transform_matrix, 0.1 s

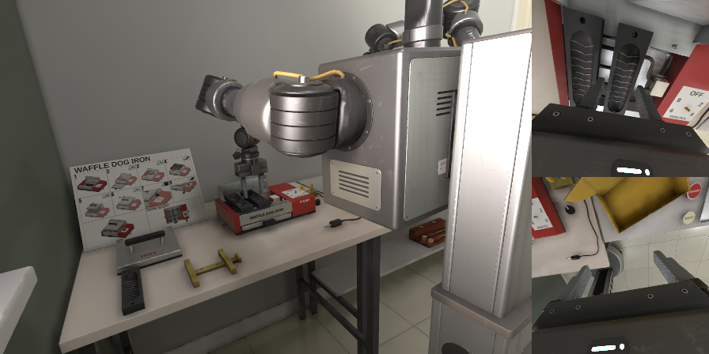R 450 -338 312, 0 0 -100, 0 -100 0, 110. L 621 97 103, 0 0 -100, -7 -100 0, 55. Base. Camera -311 540 452, 85 -45 -27, -49 -87 -9
right matrix: 1.000 0.000 0.000 0.450 0.000 -1.000 0.001 -0.338 0.000 -0.001 -1.000 0.312; gripper: 0.110
left matrix: 0.998 -0.068 0.000 0.621 -0.068 -0.998 0.000 0.097 0.000 0.000 -1.000 0.103; gripper: 0.055
base: 0.000 0.000 0.000

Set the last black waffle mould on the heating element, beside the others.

right matrix: 1.000 0.000 0.000 0.450 0.000 -1.000 0.001 -0.337 0.000 -0.001 -1.000 0.312
left matrix: 1.000 -0.010 0.000 0.614 -0.010 -1.000 0.001 0.111 0.000 -0.001 -1.000 0.120; gripper: 0.060
